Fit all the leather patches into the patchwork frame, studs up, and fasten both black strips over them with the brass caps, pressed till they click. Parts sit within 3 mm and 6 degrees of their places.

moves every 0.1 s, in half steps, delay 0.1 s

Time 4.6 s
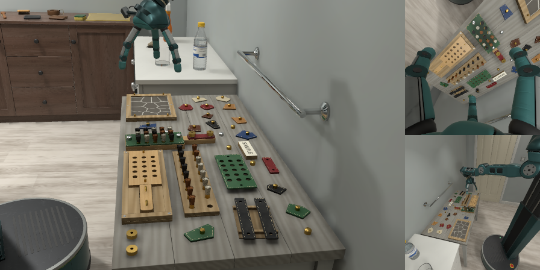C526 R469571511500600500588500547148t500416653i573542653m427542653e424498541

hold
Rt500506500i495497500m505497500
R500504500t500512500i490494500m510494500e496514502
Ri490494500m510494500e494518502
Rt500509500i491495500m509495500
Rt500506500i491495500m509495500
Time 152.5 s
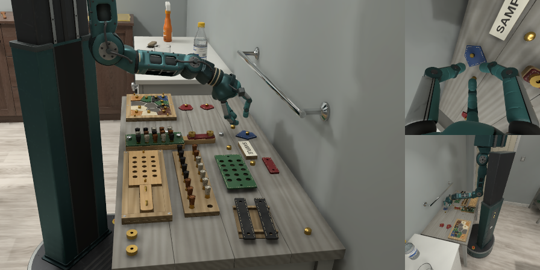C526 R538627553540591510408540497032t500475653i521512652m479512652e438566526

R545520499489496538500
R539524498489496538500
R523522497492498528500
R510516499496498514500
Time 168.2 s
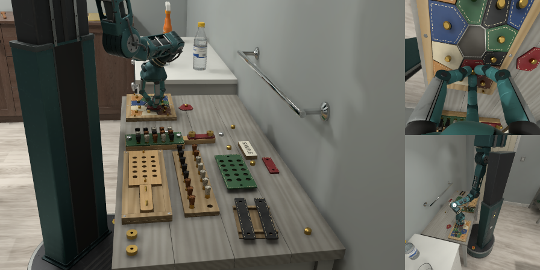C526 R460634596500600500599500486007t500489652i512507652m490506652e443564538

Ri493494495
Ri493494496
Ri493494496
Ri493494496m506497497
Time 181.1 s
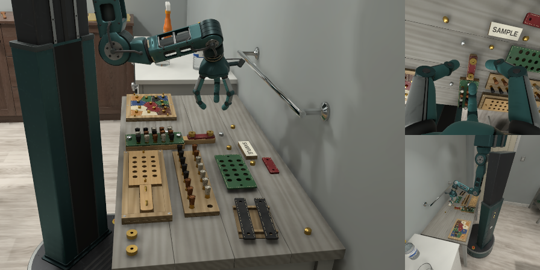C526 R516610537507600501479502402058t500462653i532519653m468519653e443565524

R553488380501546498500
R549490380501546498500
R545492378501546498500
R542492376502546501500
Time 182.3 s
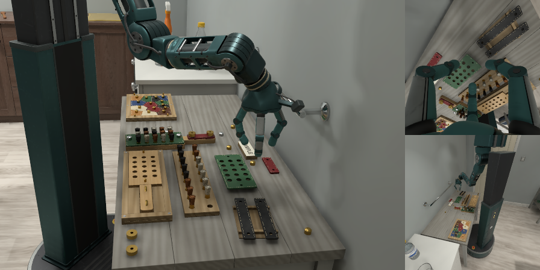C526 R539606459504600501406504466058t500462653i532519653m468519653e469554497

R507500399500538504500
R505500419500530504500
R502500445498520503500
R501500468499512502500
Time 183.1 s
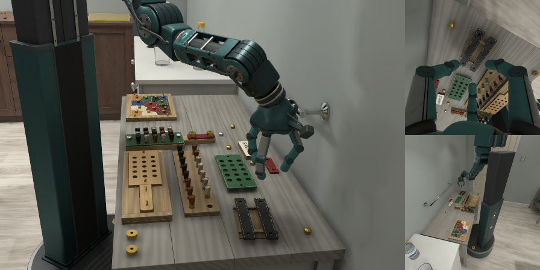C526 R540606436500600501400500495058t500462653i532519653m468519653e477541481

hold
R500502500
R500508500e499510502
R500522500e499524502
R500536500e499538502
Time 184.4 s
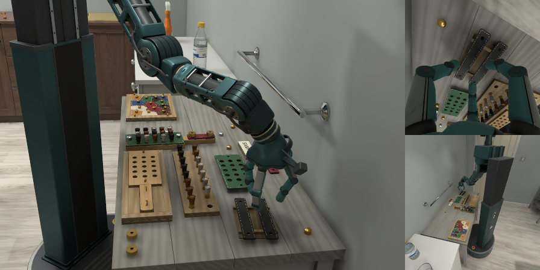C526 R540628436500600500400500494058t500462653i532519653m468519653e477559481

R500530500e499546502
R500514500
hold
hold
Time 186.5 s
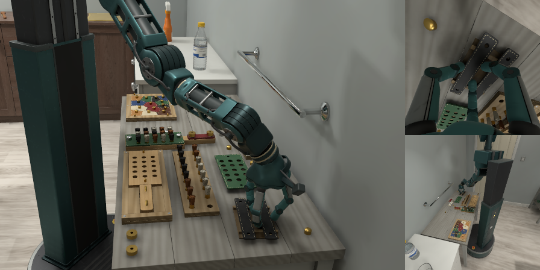C526 R541639435500600499400500494038t500473654i524514653m476514653e479565480

Ri494496499
Rt500505498i497498499m504498499
Rt500509497i493496497m508495497
Rt500510497i493496496m509495497
R499504502t500509497
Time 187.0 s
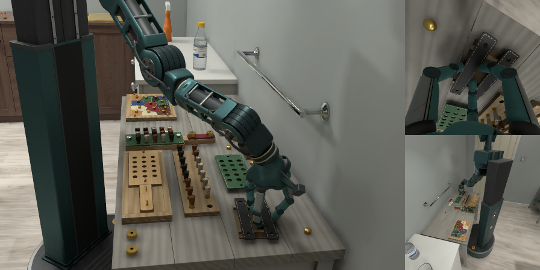C526 R541639435500600499400500494035t500472653i521512653m478513652e479565480

Rm506496498
R499500502m505496498
R499496502
R500490500
R500480500
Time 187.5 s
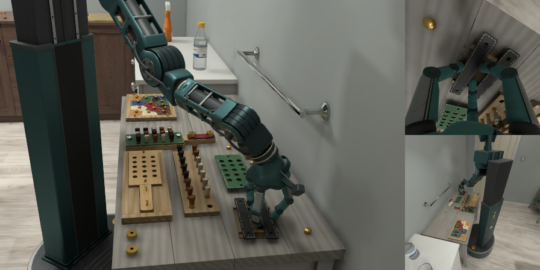C526 R541639435500600499400500494034t500472653i520512652m479512652e478566480

R501460503
R499446513500498500500
R498438538500494500500i494496498m505496498
R495440567502490501500i494495498m505495498
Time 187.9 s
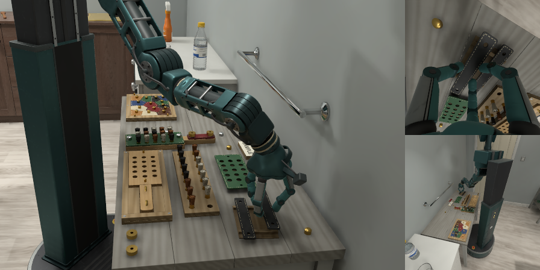C526 R541630437500600499400500493034t500472653i520512652m479512652e476570484

R491460597502484501500i495495498m505495498
R486482620500480500500i494495497m505495498
R482496631500478500500i494495497m505495498
R479500632502478501500i495495497m504495498
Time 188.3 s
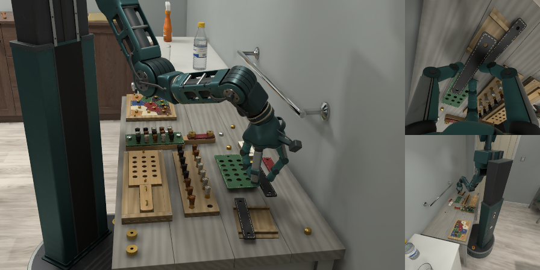C526 R539623455501600499401500483034t500472653i520512652m479512652e471578494

R475502630502476501500i495495498m504495498
R473502631502476501500i495495498m504495498
R471502630502476501500i495495498m504495498
R468502628502474501500i495495497m504495498
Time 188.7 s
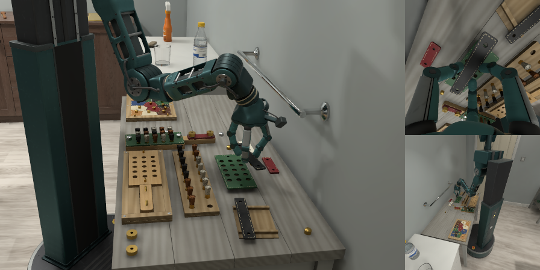C526 R534623483501600499406500467034t500472653i520512652m479512652e462586509

R464502625502472501500i495495497m504495498
R461502626502472501500i495495497m504495498
R458500624502472501500i495495498m504495498
R456500623502472501500i495495498m504495498
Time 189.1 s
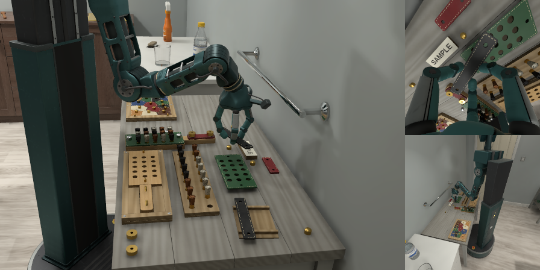C526 R526623510500600499414500449034t500472653i520512652m479512652e452590519

R453502621502470501500i496495498m504495498
R450502622502468501500i495495498m504495498
R447502620502468501500i495494498m504495498
R445500619502468501500i496494498m504495498
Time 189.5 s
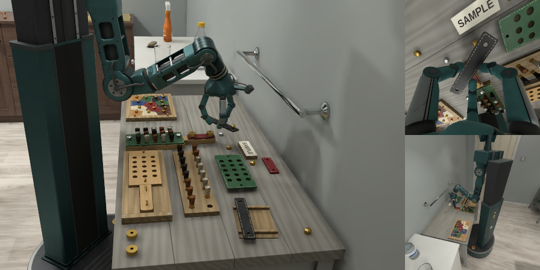C526 R515623539500600498429499429034t500472653i520512652m479512652e441592525

R443500618502466501500i496494498m504495498
R442502617502466501500i496494498m503494498
R439502617502466501500i496494498m503494499
R435500615503466502500i496494498m503494499
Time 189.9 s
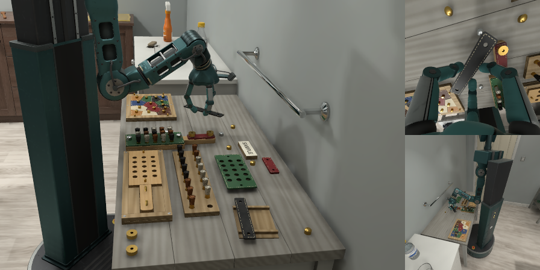C526 R502623564500600498449498414034t500472653i520512652m479512652e438592526

R432500613503466502500i496494498m503494498
R430502612502468501500i496494498m504494498
R428502611502468501500i496494498m504494498
R427500610502468501500i496494498m503494498
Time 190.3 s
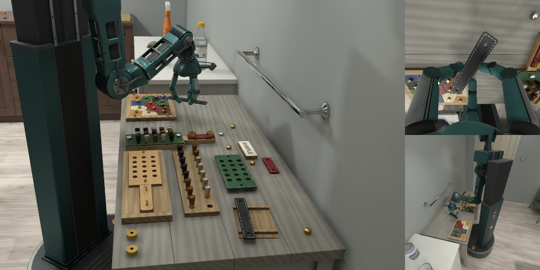C526 R489623584500600498468498405034t500472653i520512653m479512652e439592528

R425500609502468501500i496494498m503494498
R423500608503470502500i496494498m503494498
R420500606503472502500i496494498m504494498
R418502605502472501500i496494498m503494498
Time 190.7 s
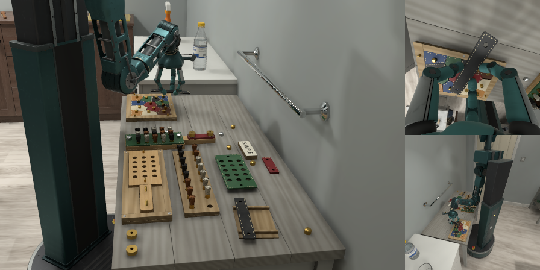C526 R473624607500600498491499400034t500472653i520512653m479512652e442591537

R419508600502472501500i496494498m503494498
R422518591502474501500i496494498m503494498
R441538567502482501500i496494498m504494498
R464552544502490501500i496494498m504494498
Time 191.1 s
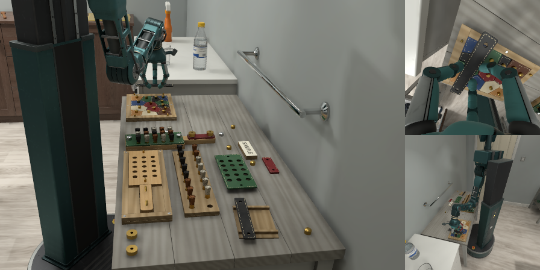C526 R456626627500600498511498401034t500472653i520512653m479512652e441588550

R486548520i496494498m503494498
R498532508i496494498m503494498
R502516501i496494498m503494498
R502506501i496494498m504494498
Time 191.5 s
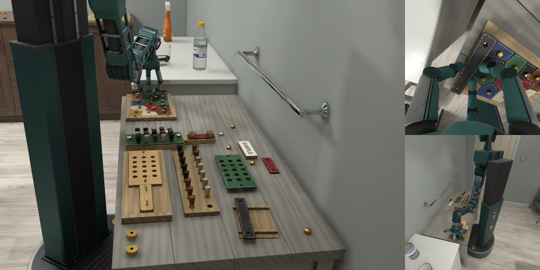C526 R451635633500600499516499401034t500472653i520512653m479512652e440588552

Ri496494498m504494498
R500500500i496494498m503494498
Ri496494498m503494498
Ri496494498m503494498
Ri496494498m504494498
Ri496494498m504494498
Ri496494498m503494498
Ri496494498m503494498
Ri496494498m503494498
R500496500i496494498m504494498
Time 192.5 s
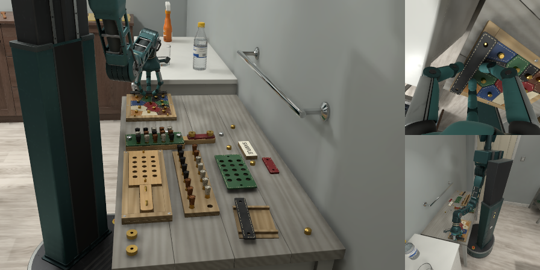C526 R451636633500600499515499401034t500472653i520512653m479512652e440588552

R500494500502500501500i496494498m504494498
R500498500i496494498m503494498
R501504498i496494498m503494498
R501506498i496494498m503494498
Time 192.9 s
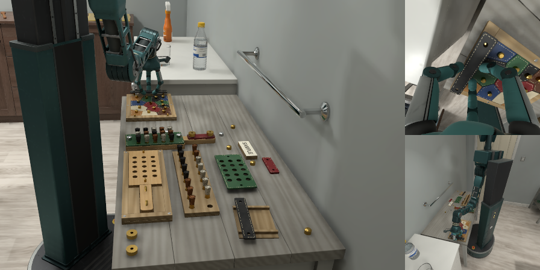C526 R451635633499600500515500401034t500472653i520512653m479512652e440588552

R500506500i496494498m504494498
Ri496494498m504494498
R500504500t500510497i496494498m503494498
R500504500i496494498m503494498
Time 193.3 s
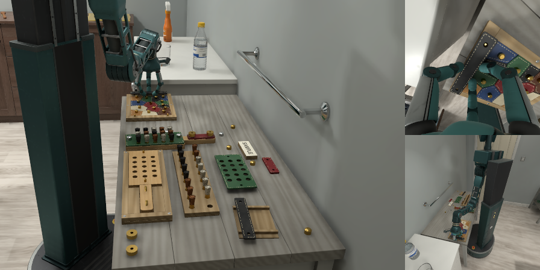C526 R451636633499600500515500401034t500472653i520512653m479512652e440588552

Ri496494498m503494498
Ri496494498m504494498
Ri496494498m504494498
Ri496494498m504494498
Ri496494498m504494498
Ri496494498m504494498
Ri496494498m504494498
Rt500507497i497495498m503496498
Rt500502499i499498499m501499499
Rt500499500i501500500m499500500
R500498500t500499500i501501500m499501500
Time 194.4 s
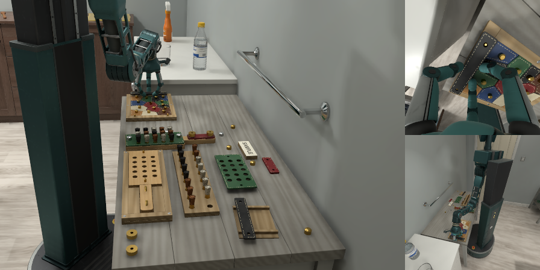C526 R451637633499600500515500401035t500471653i521512653m478512652e440588552

R501496498t500499500i502501500m498501500
R501492498t500498500i502501500m498501500
R499488497t500496500i506503500m495503500
R498480499t500497499
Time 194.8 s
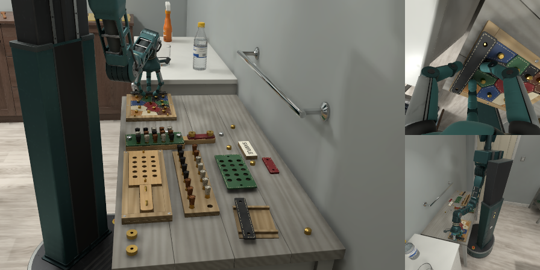C526 R451636633499600500515500401040t500469653i523513653m476514652e440588552

R500476500t500500499m497502500
R500482500t500502499
hold
hold
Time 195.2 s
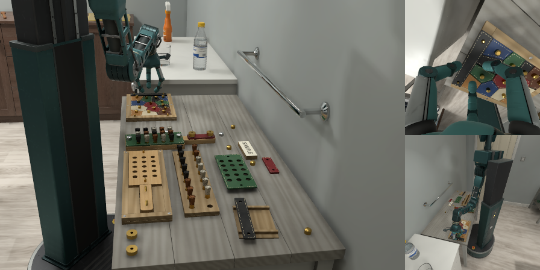C526 R451632633499600500515500401047t500468652i527516653m473516652e440588552

hold
R502490501t500495500i505503500m495503500
R505476496500502500500
R519462484500506500500t500495500
R537456466500510500500
